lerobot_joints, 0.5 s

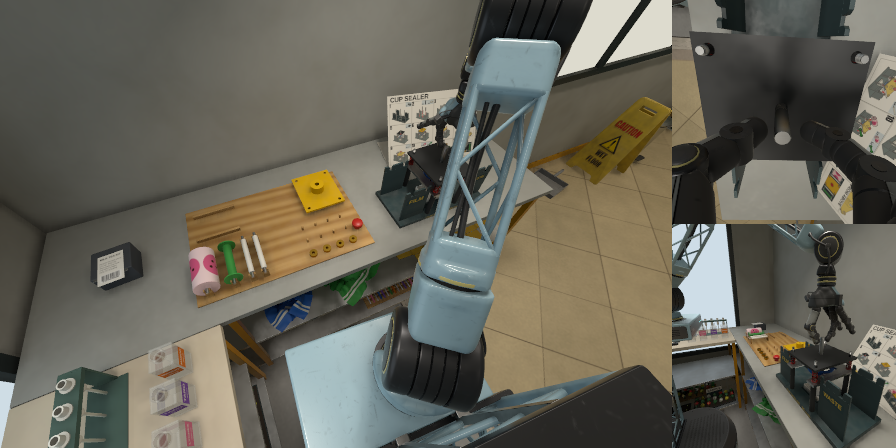R joints 34 37 -7 87 6 55 -47, 650 -455 257, 3 0 -100, 100 8 3, 30, tips 0 -28 175, 30 125 157, 0 26 178, -30 124 158. Torso joints 545. Base. Head -19 53. Camera 10 179 888, 57 -20 -80, -33 -94 0
{"j1.pos": 33.7, "j2.pos": 37.0, "j3.pos": -6.5, "j4.pos": 87.4, "j5.pos": 6.4, "j6.pos": 54.7, "j7.pos": -47.3, "grip.pos": 20, "thumb_x.pos": 0.0, "thumb_y.pos": -27.7, "thumb_z.pos": 175.4, "index_x.pos": 30.3, "index_y.pos": 124.9, "index_z.pos": 156.8, "middle_x.pos": 0.0, "middle_y.pos": 25.6, "middle_z.pos": 177.8, "ring_x.pos": -30.3, "ring_y.pos": 123.7, "ring_z.pos": 157.9, "t1.pos": 544.9, "forward.pos": 0.0, "left.pos": 0.0, "turn_left.pos": 0.0, "pan.pos": -19.2, "tilt.pos": 53.1}

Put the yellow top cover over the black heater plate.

{"j1.pos": 33.7, "j2.pos": 35.7, "j3.pos": -6.6, "j4.pos": 86.5, "j5.pos": 6.2, "j6.pos": 56.9, "j7.pos": -47.1, "grip.pos": 19, "thumb_x.pos": 0.0, "thumb_y.pos": -28.2, "thumb_z.pos": 175.4, "index_x.pos": 30.3, "index_y.pos": 124.4, "index_z.pos": 157.3, "middle_x.pos": 0.0, "middle_y.pos": 25.3, "middle_z.pos": 177.7, "ring_x.pos": -30.3, "ring_y.pos": 124.8, "ring_z.pos": 157.4, "t1.pos": 544.9, "forward.pos": 0.0, "left.pos": 0.0, "turn_left.pos": 0.0, "pan.pos": -19.2, "tilt.pos": 53.1}
